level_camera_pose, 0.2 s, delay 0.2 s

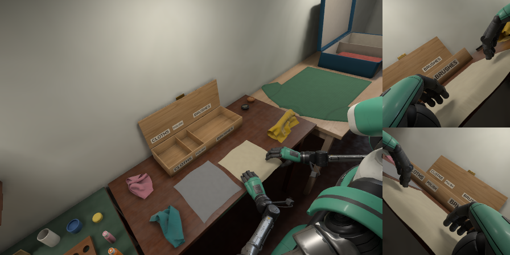R 313 893 673, -60 76 25, -70 -65 29, 63, tips 15 7 124, 21 86 126, 4 84 125, -12 84 122, -27 86 110. L 172 894 562, -12 76 64, 15 65 -75, 64, tips 15 -6 125, 21 -87 125, 4 -84 125, -13 -87 122, -28 -86 109. Base. Camera 1692, -10 65 75, 99 15 0
R578723418440576525430435529063t500500500i500500500m500500500r500500500l500500500 L543724391488576564515565425064t500500500i500500500m500500500r500500500l500500500 B500500500

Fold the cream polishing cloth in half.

R579722418440576525430435529049t500507500i500492500m500492500r500493500l500495500 L543722389488576564515565425050t500492500i500508500m500508500r500508500l500507500
